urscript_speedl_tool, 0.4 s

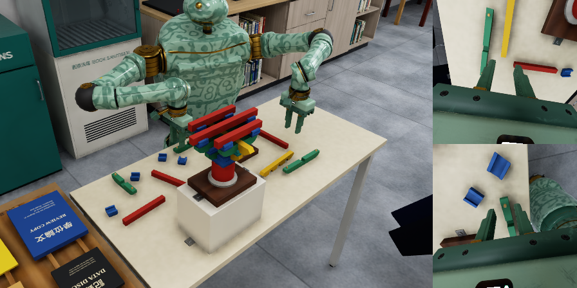R -113 790 1140, 0 100 0, -70 0 71, 34. L 290 703 1122, 0 100 1, -66 -1 75, 34. Base. Camera 1642, 2 57 82, 100 -3 0

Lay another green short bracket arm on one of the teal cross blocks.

speedl(in_tool([0.000, 0.000, 0.000, 0.00, 0.00, 0.00]), a=5) # right
rq_move(175) # right
speedl(in_tool([-0.067, -0.110, 0.144, -0.01, 0.00, 0.02]), a=5) # left
rq_move(175) # left
set_base([0.000, 0.000, 0.000])
